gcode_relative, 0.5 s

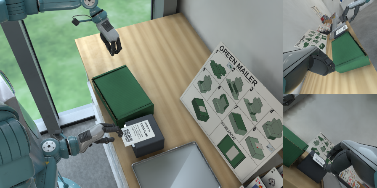R 350 -183 929, 70 -22 -68, 65 -20 73, 23, tips 15 29 123, 21 66 125, 4 67 125. L 563 129 965, 2 -9 -100, -17 98 -9, 0, tips 15 -40 124, 21 -51 125, 4 -50 125. Base. Camera 70 -698 1908, 38 49 -79, 79 -62 -1

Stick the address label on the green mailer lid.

T1 G91 G1 X29.0 Y-8.9 Z-23.9 A-3.1 B-10.6 C-0.1 S16.3
T1 M100 (thumb) 0.1 0.3 0.7
T1 M100 (index) 0.0 -3.1 0.4
T1 M100 (middle) -0.4 -4.5 0.9
T2 M100 (thumb) 0.4 -4.0 -1.6
T2 M100 (index) -0.5 2.3 -0.4
T2 M100 (middle) -0.1 1.1 -0.5
